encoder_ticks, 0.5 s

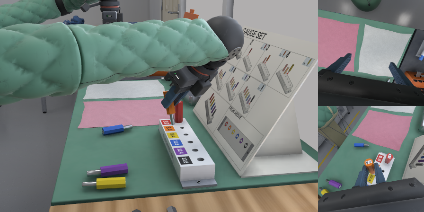R joints 100 49 -98 86 -43 91 -92, 796 -252 115, -41 51 -76, 78 63 0, 20. L joints 107 54 -89 119 105 -97 66, 643 221 180, 0 0 -100, 0 100 0, 110. Torso joints 468. Base. Camera 692 -1043 362, 9 95 -31, 100 -10 0
3184,2604,934,3027,1555,3086,998,20,3266,2664,1030,3407,3248,940,2804,110,468,0,0,2048

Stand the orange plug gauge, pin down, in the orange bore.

3124,2578,971,2939,1674,3081,1000,1,3266,2664,1030,3408,3248,941,2804,110,468,0,0,2048
